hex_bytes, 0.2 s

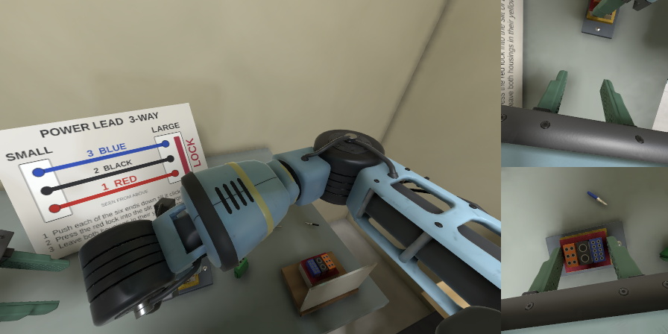R -147 376 178, -12 90 42, 95 -1 30, 59. L -301 305 118, 34 89 32, 33 20 -92, 46. Base. Camera 424, 0 59 81, 100 0 0

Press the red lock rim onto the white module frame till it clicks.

80B8048028167F480646B80080080080080080094D800800800
